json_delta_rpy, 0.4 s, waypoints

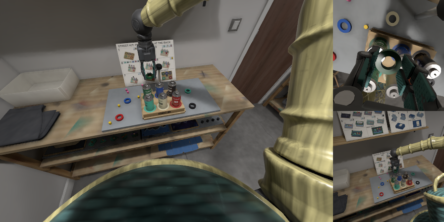R 698 73 1034, 0 -1 -100, 18 -98 1, 43. Camera 128 -3 1379, 65 -2 -76, -4 -100 0

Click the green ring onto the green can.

{"arm": {"position": {"x": 2.5, "y": 29.6, "z": -14.7}, "rotation": {"roll": 0.4, "pitch": -0.3, "yaw": 0.0}, "grip": 0.28}}
